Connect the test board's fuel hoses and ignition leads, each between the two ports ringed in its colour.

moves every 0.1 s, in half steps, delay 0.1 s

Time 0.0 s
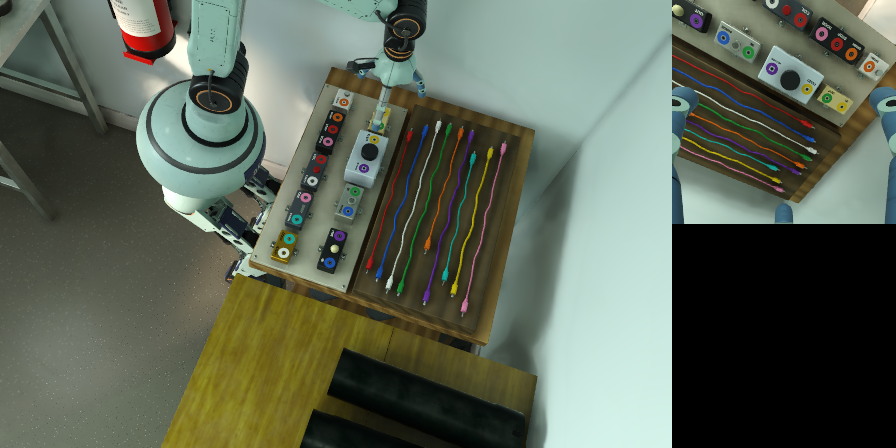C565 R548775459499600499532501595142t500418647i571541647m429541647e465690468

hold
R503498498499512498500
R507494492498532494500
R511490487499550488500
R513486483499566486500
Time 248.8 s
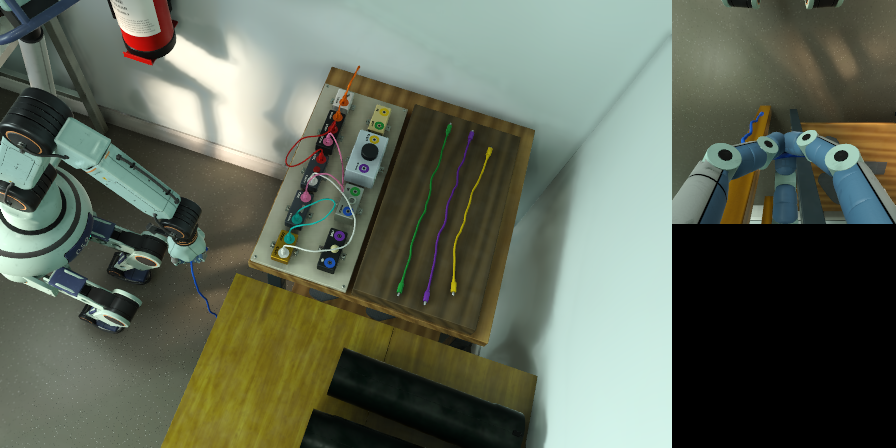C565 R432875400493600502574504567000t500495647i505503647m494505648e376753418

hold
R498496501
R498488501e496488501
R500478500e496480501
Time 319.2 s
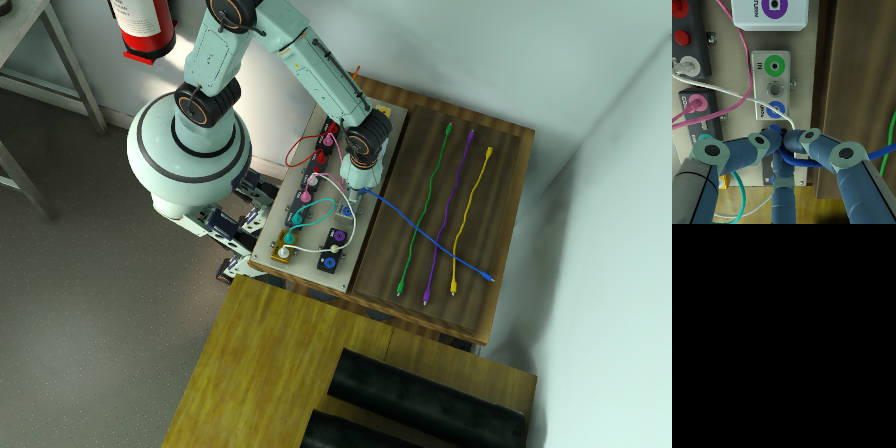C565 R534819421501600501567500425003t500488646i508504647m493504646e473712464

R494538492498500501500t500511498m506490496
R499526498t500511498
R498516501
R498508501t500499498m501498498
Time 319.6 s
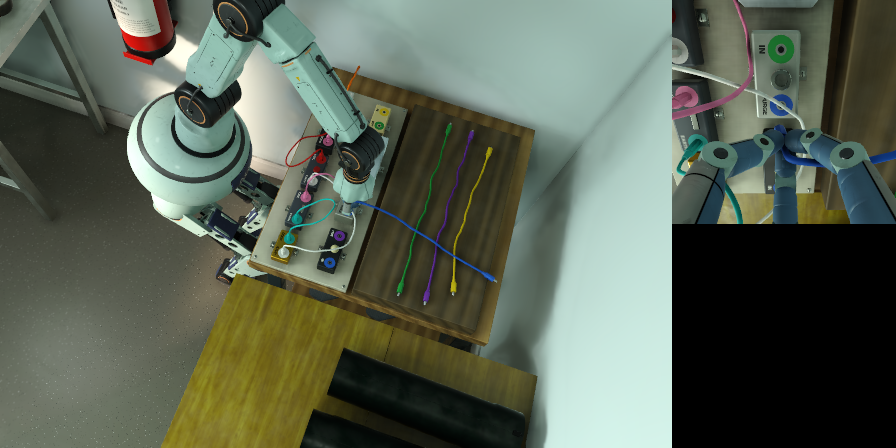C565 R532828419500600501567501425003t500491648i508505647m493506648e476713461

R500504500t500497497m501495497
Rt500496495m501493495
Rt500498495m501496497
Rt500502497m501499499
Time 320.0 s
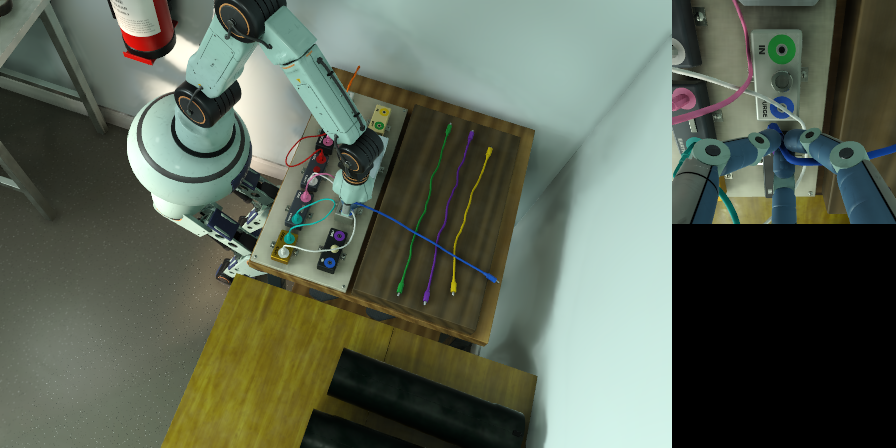C565 R532829419500600500567500425004t500487646i508504647m492504646e477713460

Rt500506501m502500502
Rt500509503m503501503
Rm502500502
Rm501499499
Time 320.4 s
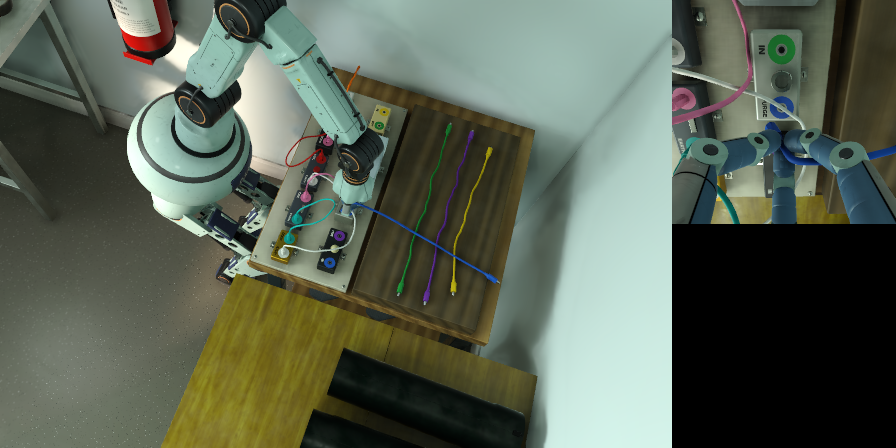C565 R532829419500600500567500425003t500489646i508505647m493505648e477713460

Rt500505499m501496497
Rm500497498
hold
hold
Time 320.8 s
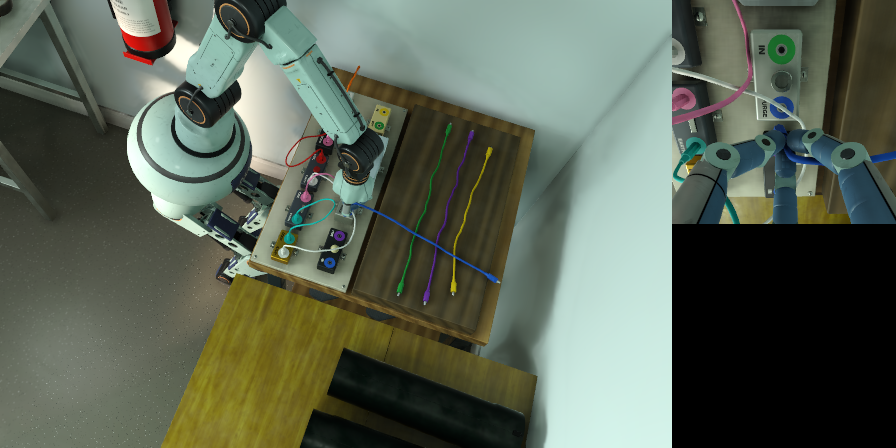C565 R532829419500600500567500425003t500492648i509507648m492506648e477713460

hold
hold
hold
R500496500
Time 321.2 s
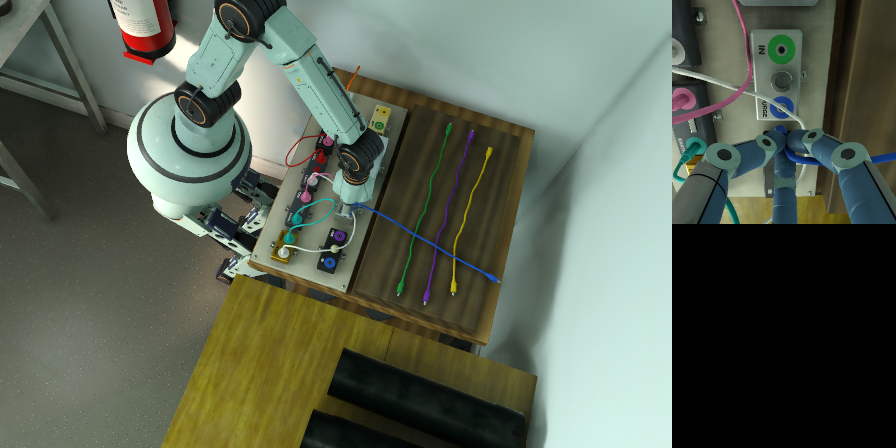C565 R532829419500600500567500425003t500493648i509507648m492506648e477713460

R500492500
R501494504504500495500
R500496507506500491500
R499500508507500490500
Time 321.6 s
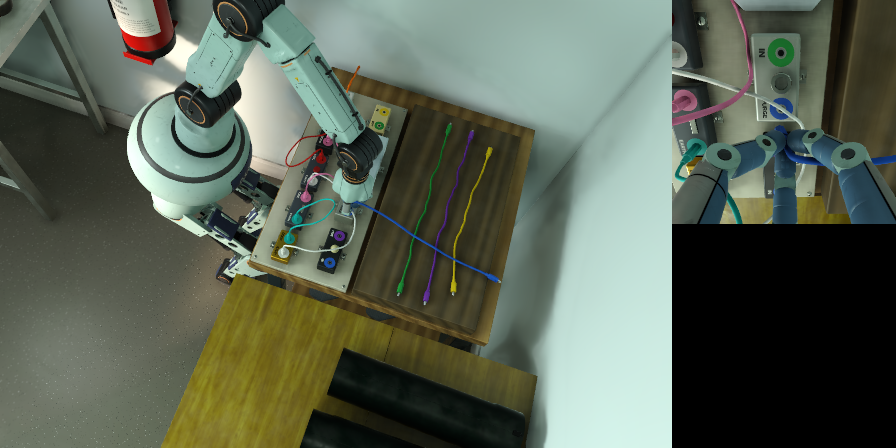C565 R532828420502600502567500425003t500493648i509507648m492506648e476713461

R499502508507500490500
R501502504505500494500
R500500500
hold
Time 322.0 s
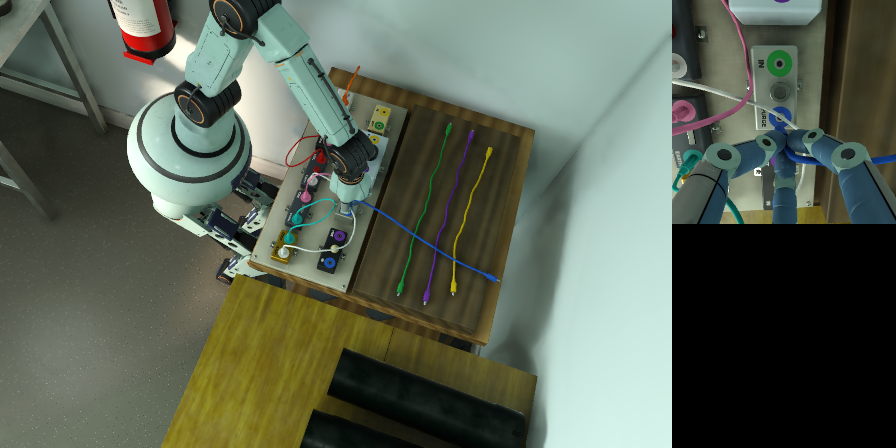C565 R532828421508599507566500425003t500493648i509507648m492506648e474712461

hold
R501502502
R502504503
R502504503
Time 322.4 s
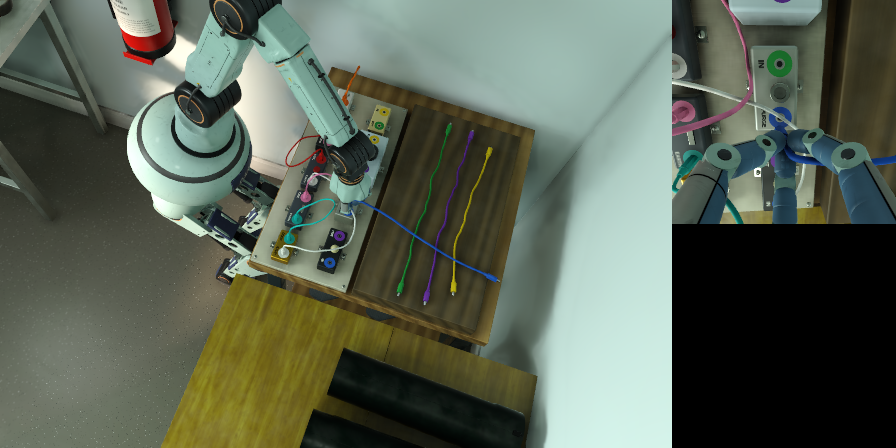C565 R532828421508599507566500425003t500493648i509507648m492506648e474712461

R502504506
R503502508
R506500508
R505500506
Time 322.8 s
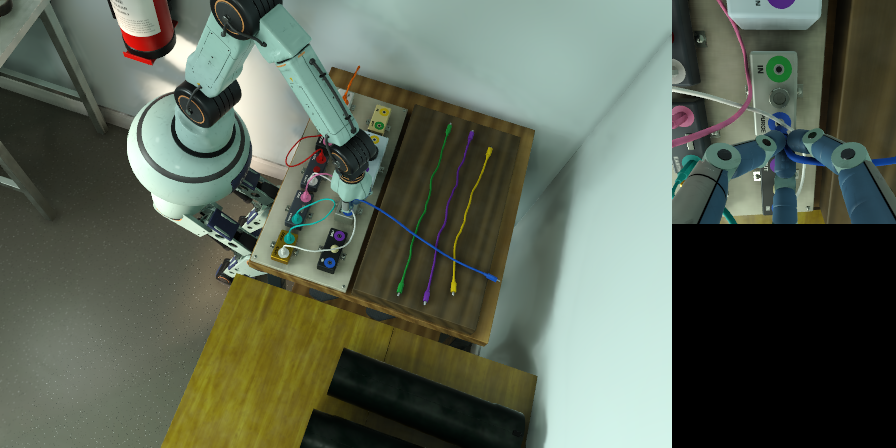C565 R533829422508599507566500425003t500493648i509507648m492506648e475713461

R505500506
hold
hold
hold
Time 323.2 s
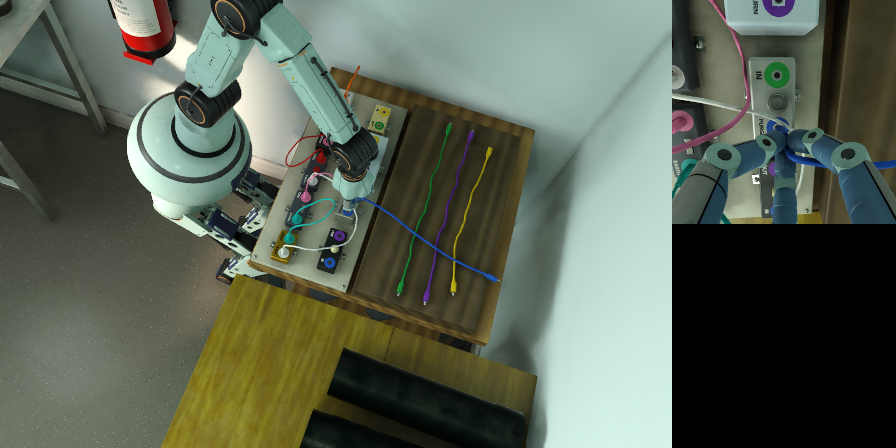C565 R534829423508599507566500425003t500493648i509507648m492506648e475713461

R500498503
R499496506
R500500503
R500504500
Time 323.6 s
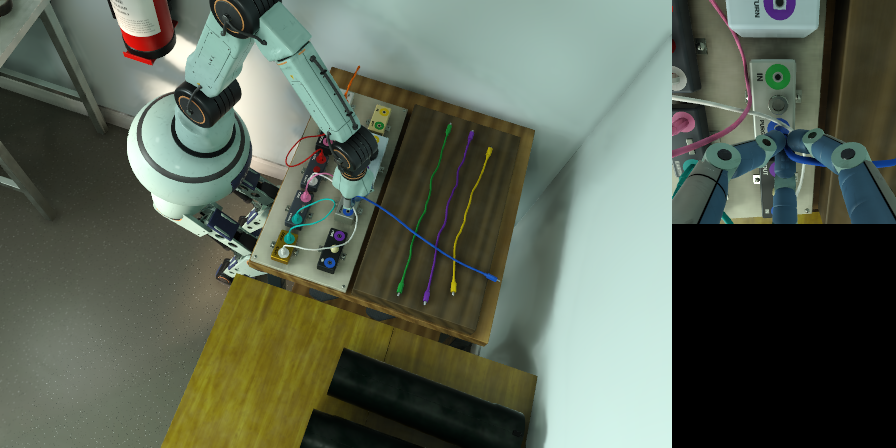C565 R534828424508599507566500425003t500493648i509507648m491506648e474712462

R498508497
R498510497
R500512500
R500512503
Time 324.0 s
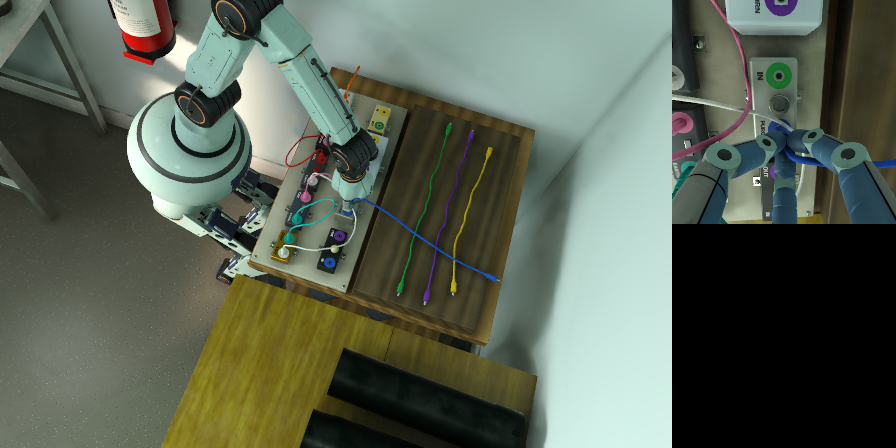C565 R533830424508599507566500425003t500493648i509507648m492506648e475713461

R500512503
R497514500m503496498
R498512497496500505500m505494497
R498510494494500509500m506492495
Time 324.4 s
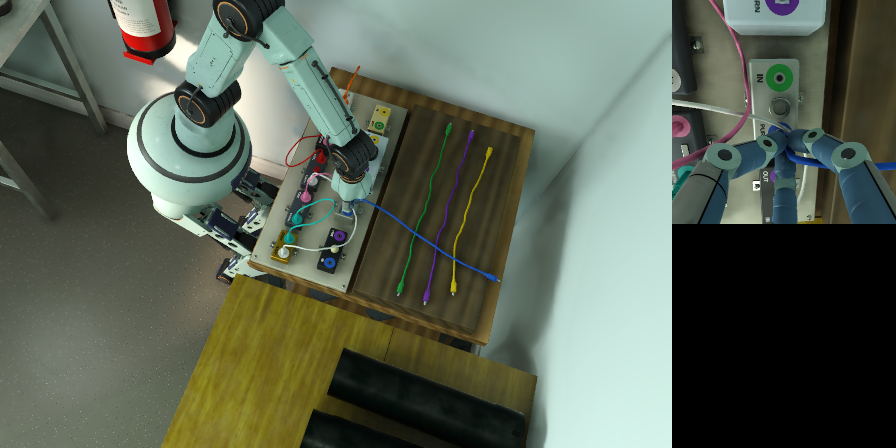C565 R533832424508600506566500425003t500494647i509507648m492506648e476713461

R500510493493500510500m507490494
R498510491493500510500i497497498m508488493
R498510494496500508500i495495497m509486493
R499510498498500504500i493493496m510485492
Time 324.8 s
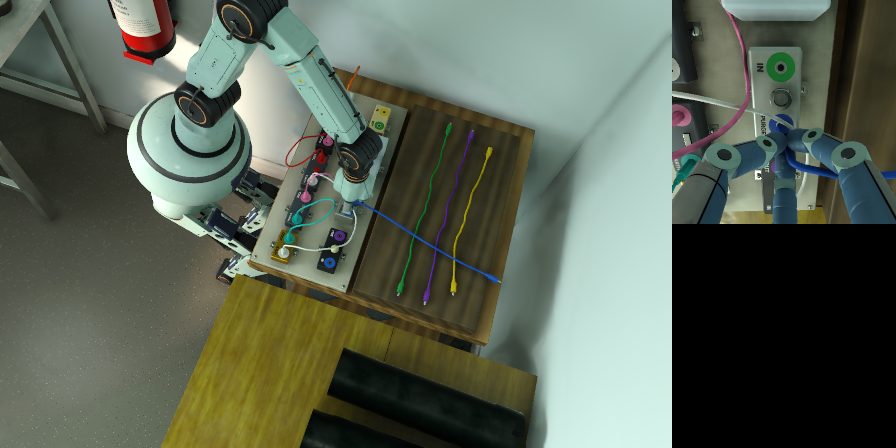C565 R533832422501600501567500425003t500494647i509506648m492506647e478714460

R498510501i491492494m511483491
hold
hold
hold
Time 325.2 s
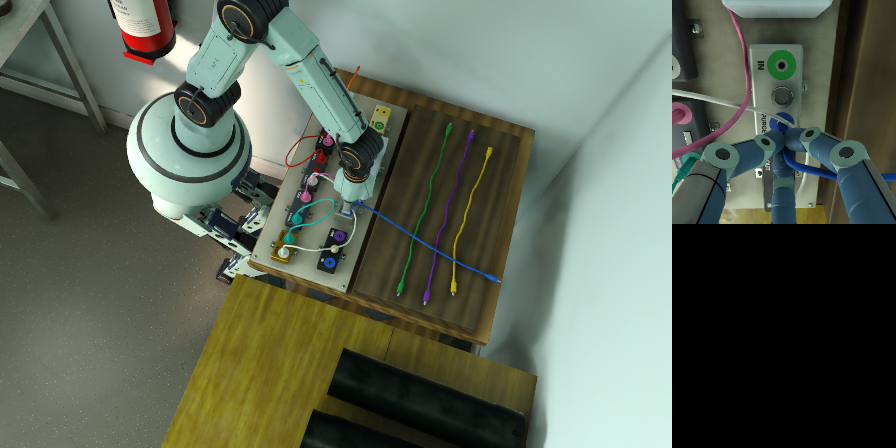C565 R533832422500600500567500425002t500492648i509503647m492504647e478714460

hold
hold
hold
Ri495504500m500503500
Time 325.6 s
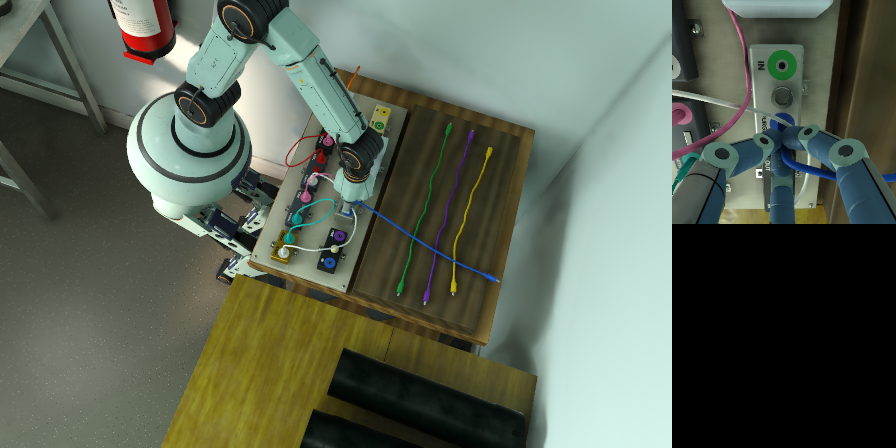C565 R533832422500600500567500425002t500490649i510501647m493502646e478714460

Ri493507500m500505501
Ri490509499m500507501
Ri489508498m502504500
Ri489504497m504500499
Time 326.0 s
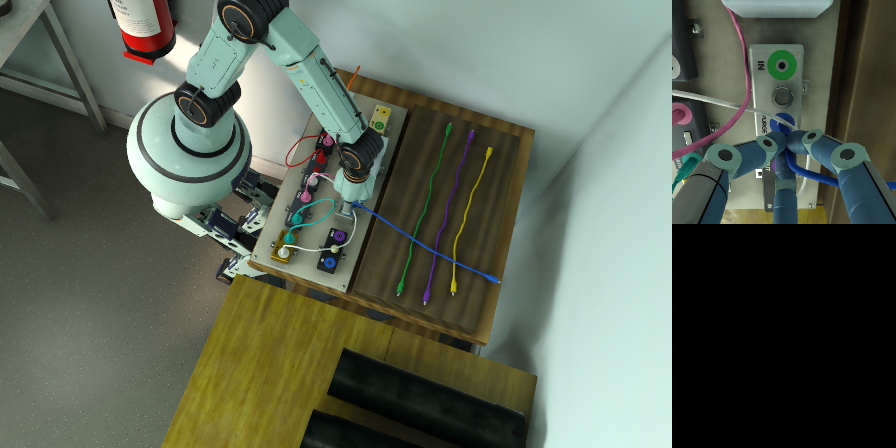C565 R533833422500600500567500425003t500494647i507507648m490508648e478714460

Ri489499496m508494498
hold
hold
hold
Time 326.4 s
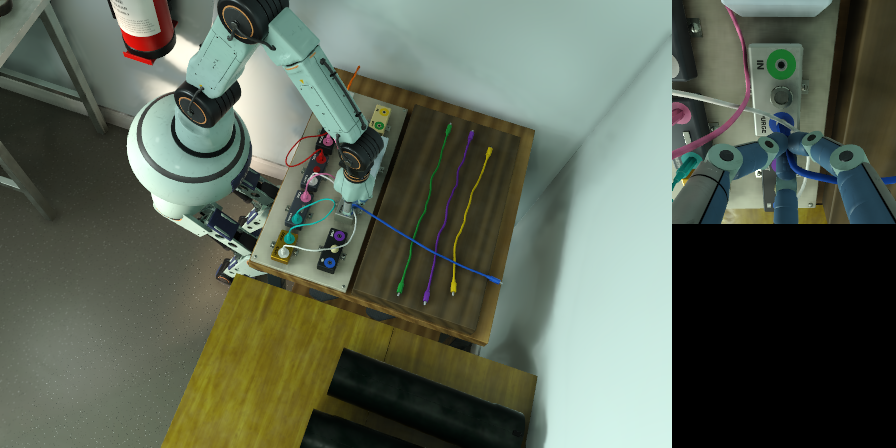C565 R533832422500600500567500425003t500495647i507508648m490508648e478714460

hold
hold
hold
R497510502
R494510505
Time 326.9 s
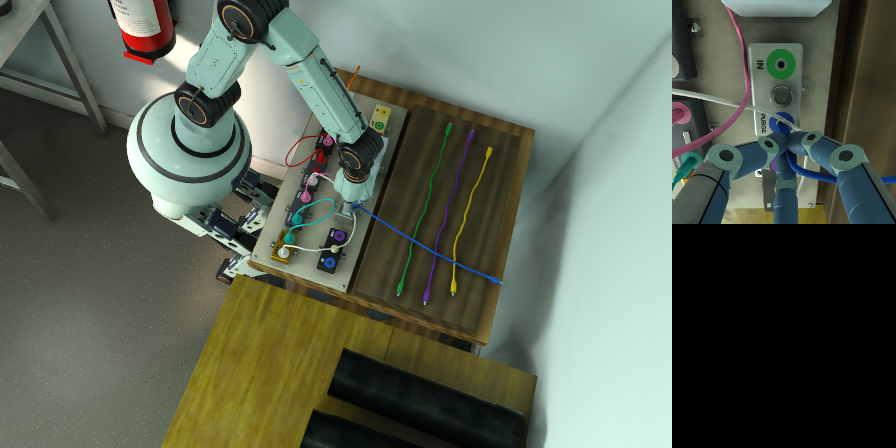C565 R533832422500600500567500425003t500495647i507507648m490508649e478714460

R494514505
R495518504
R497522502i500496498
R497526502i500494497
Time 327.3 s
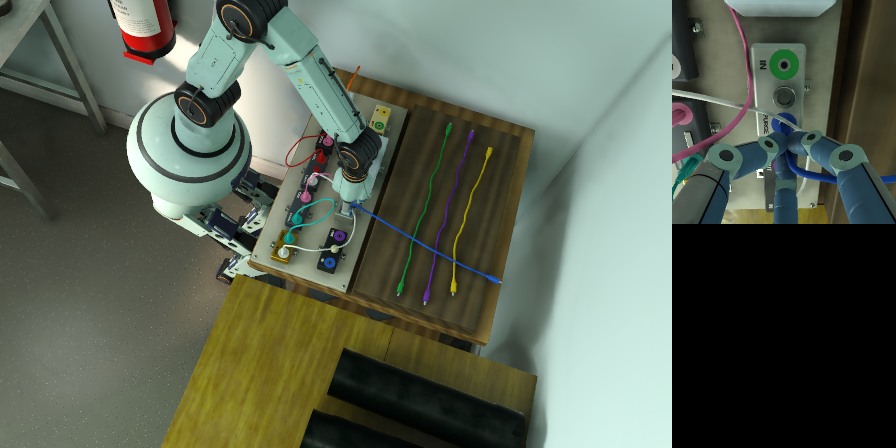C565 R532833422501600500567499426003t500495647i507507648m490508648e478714460

R497528502i500493497
R497522502i497492496
R497524502i494492497
R497526502i491493498
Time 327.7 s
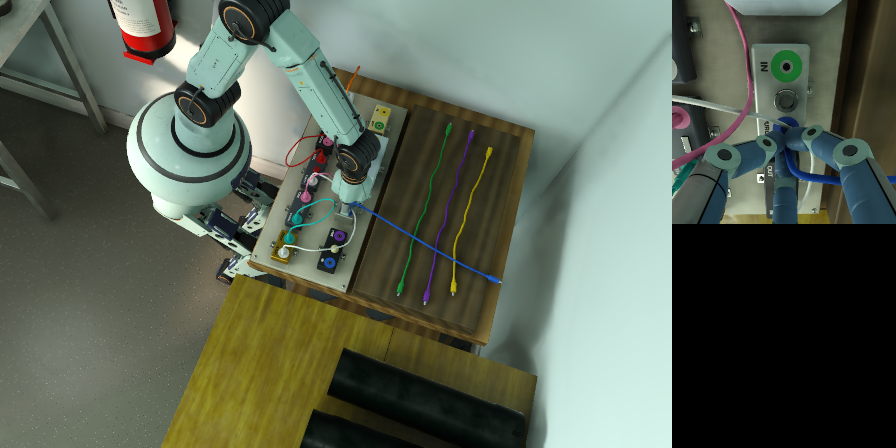C565 R532835422501600500567499426003t500493648i511503646m492506648e479714460

R497526502i487495498
Ri496502500
Ri494505500
R497524502i492507499
R498512501i489508499
R502500499i487509498
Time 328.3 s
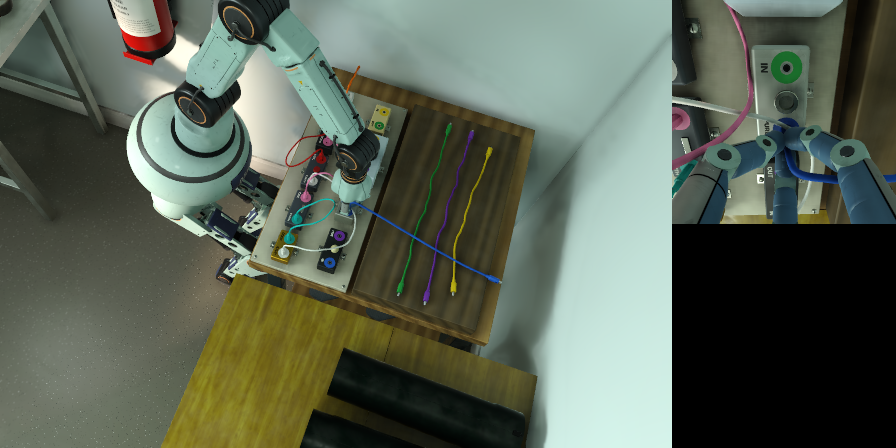C565 R532835423501600500567499426003t500493648i510503647m492507648e479714460

R503498498i485509497
Ri483507495
Ri500493498
R500500500i509485499
